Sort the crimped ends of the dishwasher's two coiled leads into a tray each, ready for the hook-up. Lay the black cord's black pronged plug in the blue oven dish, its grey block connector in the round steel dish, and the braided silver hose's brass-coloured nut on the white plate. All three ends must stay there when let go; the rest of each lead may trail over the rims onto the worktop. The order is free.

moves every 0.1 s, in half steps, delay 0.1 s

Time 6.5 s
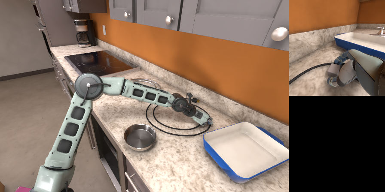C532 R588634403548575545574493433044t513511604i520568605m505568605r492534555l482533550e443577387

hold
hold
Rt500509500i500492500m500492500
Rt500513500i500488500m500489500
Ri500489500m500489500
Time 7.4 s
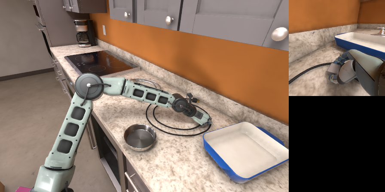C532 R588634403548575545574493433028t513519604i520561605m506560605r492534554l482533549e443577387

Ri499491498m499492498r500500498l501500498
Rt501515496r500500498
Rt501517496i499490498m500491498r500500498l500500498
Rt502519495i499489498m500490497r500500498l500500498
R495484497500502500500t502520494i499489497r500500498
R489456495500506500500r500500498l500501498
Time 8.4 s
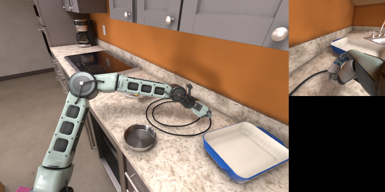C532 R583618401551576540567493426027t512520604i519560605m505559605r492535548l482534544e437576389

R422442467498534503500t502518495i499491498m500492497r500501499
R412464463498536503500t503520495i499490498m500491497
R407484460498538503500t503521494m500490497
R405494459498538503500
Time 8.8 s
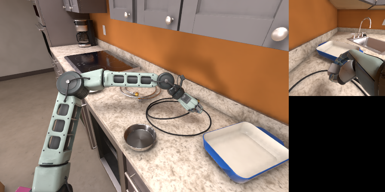C532 R565607393558577525546493412027t512520604i519560605m505559605r492536547l482535543e421580396

R407498460498538503500i499489497
R405498459498538506500
R407500460498538506500
R408500458500538504500
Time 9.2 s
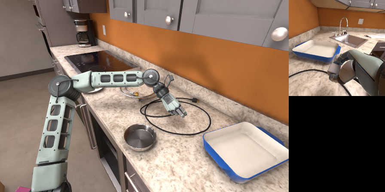C532 R542607383561579505516494402027t512520604i520559605m505559605r492536547l482535543e404590405

R408500458500538504500
R408500458498540506500
R408504458498540506500
R410508459501538506500
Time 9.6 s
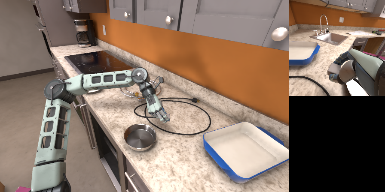C532 R522607374558581488488494401027t513520604i520559605m505559605r492536547l482535543e394598409

R414516460501536506500
R424528463500532504500
R443534474501524503500
R464534482501514503500
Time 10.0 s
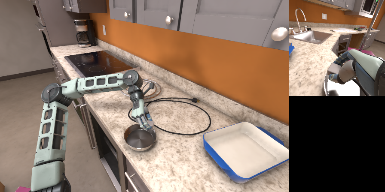C532 R505613367552582476466494406027t513520604i519559605m505559605r492536547l482535543e387606412

R481522488501508503500t501518495i499491498m500492497
R492510495t500515497i500493499m500494498
hold
Rt500515496
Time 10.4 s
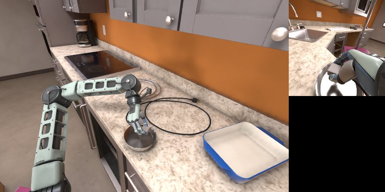C532 R503616366550583474462494408027t513519605i520560605m505559605r492536547l482535543e386608413

hold
hold
hold
R501498498
hold
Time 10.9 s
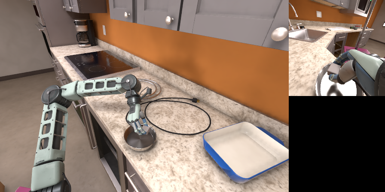C532 R503616366550583474462494408027t513519605i520560605m506559605r492536547l482535543e386608413

hold
hold
R498518499
R498538499
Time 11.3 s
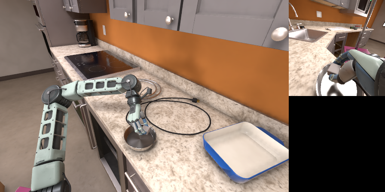C532 R503618366550583474462494408027t513519605i520560605m506559605r492536547l482535543e386608413

R499546497
R499544497
R498536499
R498524499
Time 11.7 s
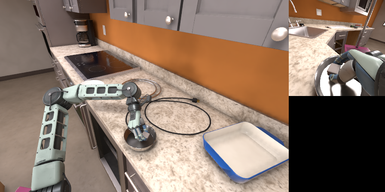C532 R503627366550583474462494407027t513520605i520560605m506559605r492536547l482535543e386612415

R499512497t501516496i499492498m499493498
hold
Rt501517496i499491498m500492498
Rt502520494i499490497m500491497
hold
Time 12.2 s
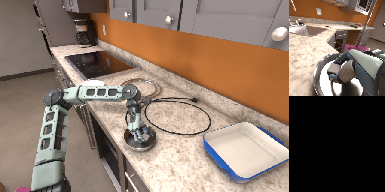C532 R503629366550583475463494407027t513520604i520559605m505559605r492536547l482535543e385613415

Rt501513497i499494499m500495499r500500501l500500501
Rt500500499i500503500m500503500r500499503l501499505
Rt500491500i500508500m500509500r500498507l500499504
Rt500490500i500509500m500509500r500499504l500498506
Rm500507500l500499505
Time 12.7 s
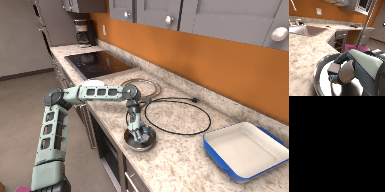C532 R503629366550583475462494407037t513515604i520565605m506565605r492534552l482534546e385613415

Ri500502500m500502500r500500502l500499505
Rt500499500
hold
Rr500500501l500501502
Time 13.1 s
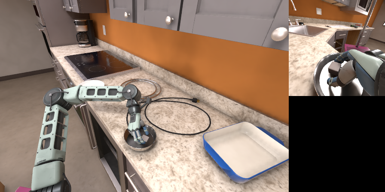C532 R503629366550583474462494408047t513510604i520569605m506569605r492534554l482532551e385613415

Ri500499500
hold
Rl499501500
R500496500498498499500t500501500
R504478505494490501500t500507500i500497500m500497500l500500499
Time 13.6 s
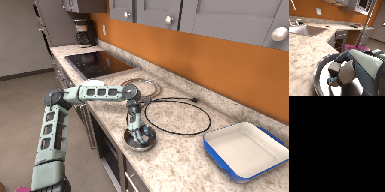C532 R503629366550583474463494407047t513510604i520569605m506569605r492534555l482533551e385613415

R508460510489482502500t501514499i499493500m500493499r500500498l500500498
R514446516485476502500t501521496i499489499m499489498
R519442522482470505500t500496500i500501500m500501500r500500501l500499500
R524452525480468506500t499489501i501504500l500500501
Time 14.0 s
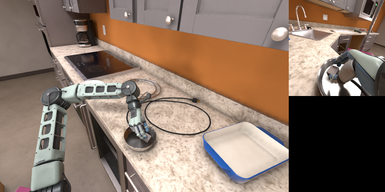C532 R506620369551582474477484404022t514526603i519561605m505561604r492534554l482533549e383609413

R527462529480468506500l500500501
R529472533480468506500
R531478534480468506500
R533486538478468505500
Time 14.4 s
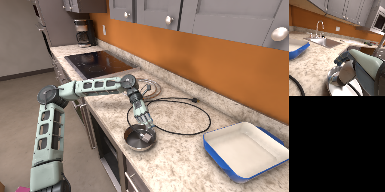C532 R512613376553581474501469405041t512513604i520566605m506567605r492534556l482533550e382606411

R533490538478468505500
R533494538480470506500
R534498540480470506500
R535498539478470505500
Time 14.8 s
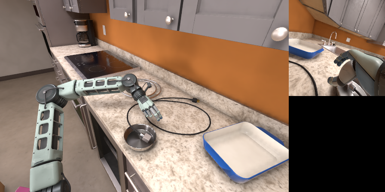C532 R520611385555579474525454415042t512512604i520566605m506567605r492534556l482533550e383605410

R535498539478468505500
R535498539480468506500
R534498540480470506500
R535498541478470505500
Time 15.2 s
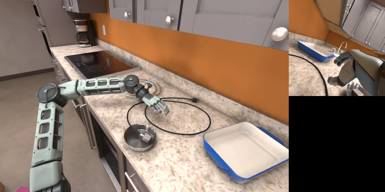C532 R528611394557578473546443432042t512512604i520566605m506567605r492534556l482533550e384603409

R536498540478468505500
R535498539478470505500
R532498539478470505500
R534498540479470508500
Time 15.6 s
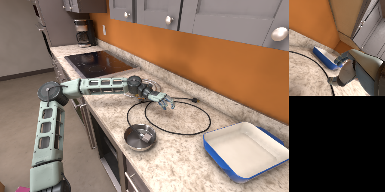C532 R535611402559576473560436452042t512512604i520566605m506567605r492534556l482533550e387601409

R535496539477470507500
R536498540477470507500
R535498539477470507500
R535498539478470505500
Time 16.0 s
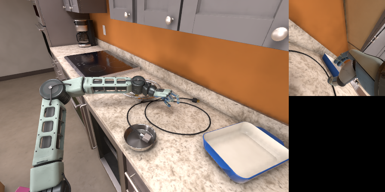C532 R543611411561575473572434479042t512512604i520566605m506567605r492534556l482533550e392595407

R534498540478470505500
R535496539477472507500
R535496539477470507500
R535498541477470507500
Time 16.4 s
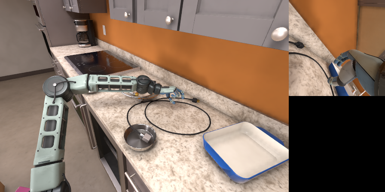C532 R552611421563573473577437510042t512512604i520566605m506567605r492534556l482533550e402587402

R535498541475470506500
R535498539475472506500
R535498539477472507500
R534496540477472507500
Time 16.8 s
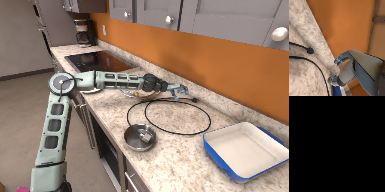C532 R561612430565571473575446538042t512512604i520566605m506567605r492534556l482533550e414579396

R534496540475470506500
R534498540474472507500
R535498539474472507500
R534500540475472506500
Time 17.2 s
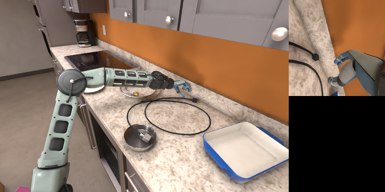C532 R569612440566570473567460563042t512512604i520566605m506567605r492534556l482533550e430572386

R532504539475472506500
R532510539474472507500
R531514536477472507500
R529524533478474505500
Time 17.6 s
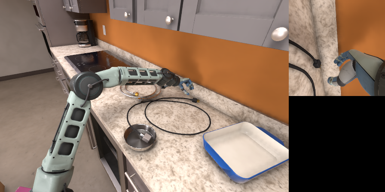C532 R577614449569568473553478582042t512512604i520566605m506567605r492534556l482533550e449571378

R522530528480478506500
R516528520485484505500
R510524511491488504500
R501512506494494501500
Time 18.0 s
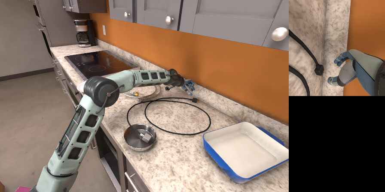C532 R582621454570567474541492591042t512512604i520566605m506567605r492534556l482533550e460575375

R500500500
hold
hold
hold
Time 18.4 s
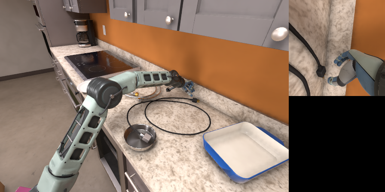C532 R582622455570567474540493592042t512512604i520566605m506567605r492534556l482533550e461575375

hold
hold
R496496500
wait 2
R497496498
hold
R505506496
R518524490500496500500
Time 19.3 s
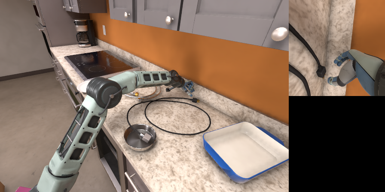C532 R582622455570567474540493592042t512512604i520566605m506567605r492534556l482533550e461575375

R525538487
R525542487503496499500
R517538492
R513526491
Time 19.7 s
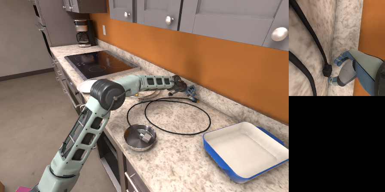C532 R587630453571567477537493592042t512512604i520566605m506567605r492534556l482533550e465577375

R505516496
hold
hold
hold
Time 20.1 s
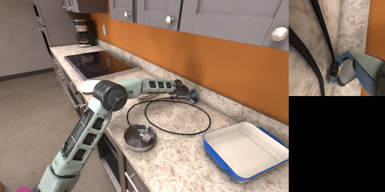C532 R589634452571567477537492593042t512512604i520566605m506567605r492534556l482533550e466579376

hold
Rt500505500i500496500m500496500
Rt500513500i500488500m500488500
Ri500488500m500488500
Rt500502500i499499500m500499500
Rt501507498i499498499m500498499r500500499l500500499
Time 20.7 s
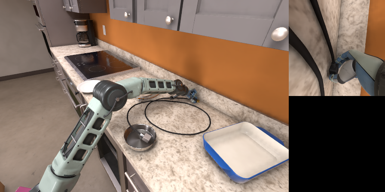C532 R589634452571567477537492593026t512520605i520558606m506558606r492534556l482533550e466579376

Rt502514496i499496498m499496497r500500497l500500498
Ri499494498m499494497l501500498
Rt501513497i499492499m500493498r500500497l501500498
Ri499492499l501500498
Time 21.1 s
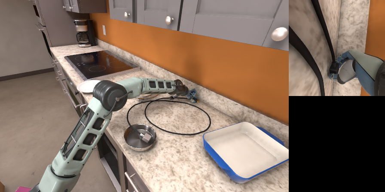C532 R589634452571567477537493593023t513522604i519558605m505559604r492534553l483533548e466579376

Rr499500498l500500498
Rr499500498l500500498
R499492497
R500470493500504500500i500493498r500500498l500500498
R501442484500508500500
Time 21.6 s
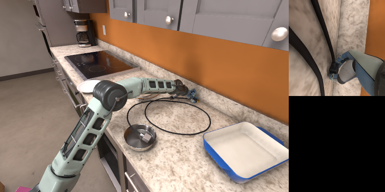C532 R589634452571567477537493593023t513522604i519558605m506558605r491534550l482533546e466579376

R501420472500510500500
R507410459500514500500m499494498r500501499l500501499
R511418441500522500500t501515496m499493498r500501499
R515438424500526500500t501517495i499492498
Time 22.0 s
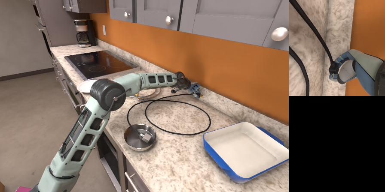C532 R590617445568567470546493588023t513522604i520557605m505558605r492534548l482534544e464574372

R518458407500530500500t501519494i499491497m500492497r500501499l500501499
R520482401500530500500t501520493m500491497
R520494397500530500500r500501499
R520498397500530500500r500501499
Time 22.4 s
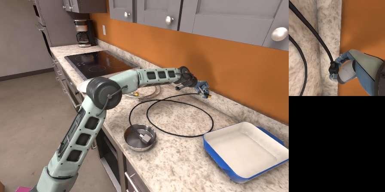C532 R594610427561567457562493578023t512522604i520557605m506558604r492535547l482535543e461572370

R521500400500530500500
R522498398498532499500
R523500396498532499500
R520500397500530500500e515500488
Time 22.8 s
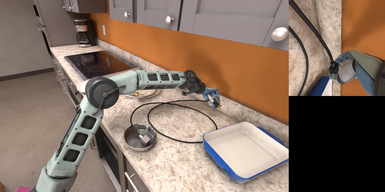C532 R599611401548567443581493559023t513522604i520557605m506558605r492536547l482535543e461570369

R520500397500530500500
R522498398500530500500
R523500401500530500500
R522498398500530500500
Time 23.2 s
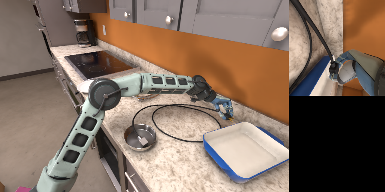C532 R604611378534567434592493539023t513522604i520557605m506558605r492536547l482535543e465571366

R520498401500528500500
R517498414500524500500
R514498426500522500500
R511498445500516500500
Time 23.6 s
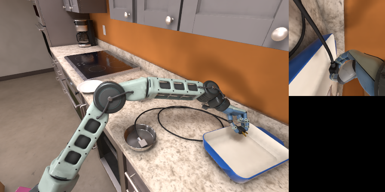C532 R607612358519567428598493520023t512522604i520557605m506558605r492536547l482535543e471574364

R505496470500508500500
R499496490
hold
hold
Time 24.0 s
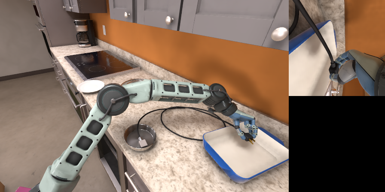C532 R609612352515567427599493514023t512522604i520557605m506558605r492536547l482535543e472574363

hold
hold
R498524499
R498552499
R498568499
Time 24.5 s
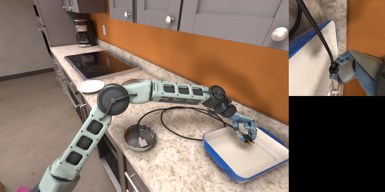C532 R609618352515567427599493514023t512522604i520557605m506558605r492536547l482535543e472575365

R497568498t502519494i498490498
R497558498
R498540499t502513497i499493499m499493498
R498520499
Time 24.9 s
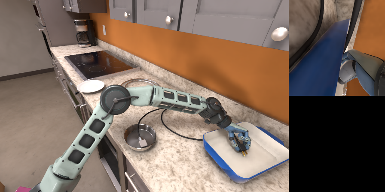C532 R609631352515567427599493514023t513522604i520558605m506558605r492536547l482535543e473579369

hold
Rt502516496i499492498
Rt503518495i499491498m500492497
Rt503520494i499490497m500491497
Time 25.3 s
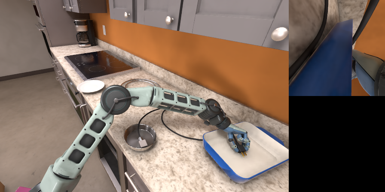C532 R609631353516567427599493514023t512522604i520557605m505558605r492536547l482535543e473579370

Rt503517495i499491498m500492497
Rt501508498i500496499m500496499
Rt500499500i500501500m500501500
Rt500498500i500502500m500502500
Rt501497500i500503500m500503500
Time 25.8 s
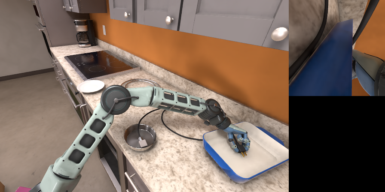C532 R609631352516567427599493514024t511521604i520558605m505559605r492536547l482535543e473579370

Rt500496500i500504500m500504500
Rt500491500i500509500m500509500r500499502l500500501
Rt501489500i500511500m500510500r500498505l501498505
Ri500508500r500499504l500499504
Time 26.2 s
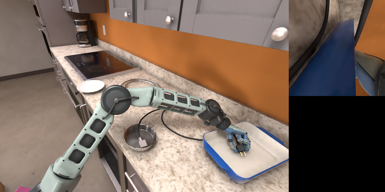C532 R609632352515567427599493514035t511516604i520564605m505564605r492535547l481535543e473579370

hold
Rr500500502l501499502
Rl501499503
Rr500500502
Rr500500502
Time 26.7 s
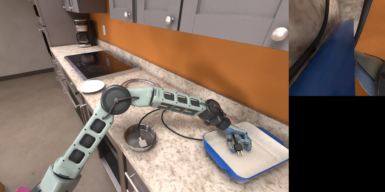C532 R609632352515567427599493514051t513507604i520571605m505571605r492534554l482533549e473579370

hold
Rr500500502
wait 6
R493470503500498500500t500502500
R487440509500494500500t500508500i500497500m500497500r500500499
